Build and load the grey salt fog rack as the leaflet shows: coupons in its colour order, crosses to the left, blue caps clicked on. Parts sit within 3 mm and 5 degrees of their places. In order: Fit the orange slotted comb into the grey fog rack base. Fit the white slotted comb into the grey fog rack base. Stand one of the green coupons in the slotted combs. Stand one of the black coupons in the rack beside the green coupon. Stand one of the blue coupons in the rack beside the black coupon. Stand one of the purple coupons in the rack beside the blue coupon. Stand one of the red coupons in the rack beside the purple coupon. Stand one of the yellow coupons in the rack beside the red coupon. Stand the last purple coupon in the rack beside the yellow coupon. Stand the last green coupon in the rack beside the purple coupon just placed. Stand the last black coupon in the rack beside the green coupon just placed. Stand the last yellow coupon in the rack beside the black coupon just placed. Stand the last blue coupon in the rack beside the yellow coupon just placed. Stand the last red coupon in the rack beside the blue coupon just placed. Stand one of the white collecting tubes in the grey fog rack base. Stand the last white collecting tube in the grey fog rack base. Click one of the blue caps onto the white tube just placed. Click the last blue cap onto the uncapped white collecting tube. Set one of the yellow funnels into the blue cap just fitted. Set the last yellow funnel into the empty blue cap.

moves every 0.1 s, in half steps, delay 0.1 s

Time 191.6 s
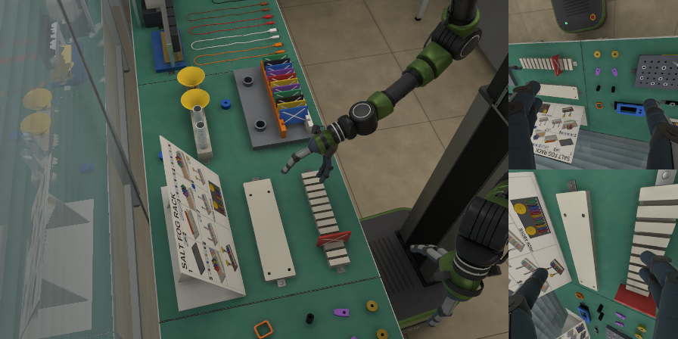C556 R537789439456584469585550516118t500432645i512567646m488567647e638718510 L588732335482596522505523403126t500575645i512426647m488426647e650723388

R569510373530516462500
R575518366536516453500
R575528364542516447500
R566546378539514450500
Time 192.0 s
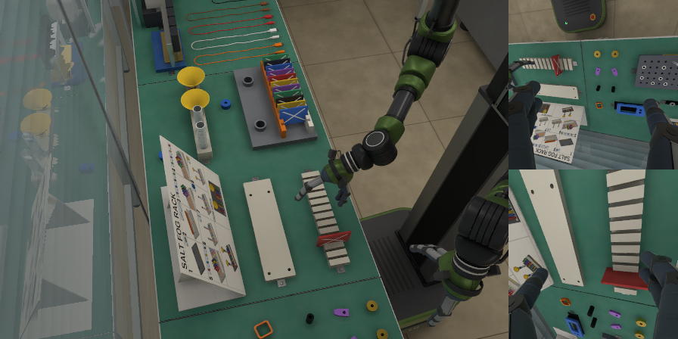C556 R548791418470595487594532514118t500432645i512567646m488567647e620722502 L588732335482596522505523403126t500575645i512426647m488426647e650723388

R551560403532510456500
R531564442517506471500
R515560473508502484500
R505552495
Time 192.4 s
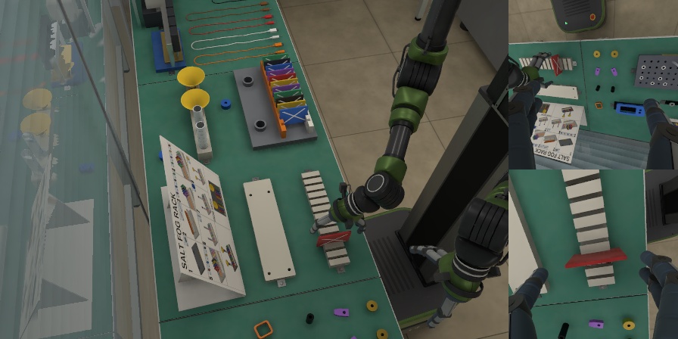C556 R558801400495600508599504511118t500432645i512567646m488567647e609722475 L588733335482596522505523403126t500575645i512426647m488426647e650723388

R500546502
R499532504
hold
hold
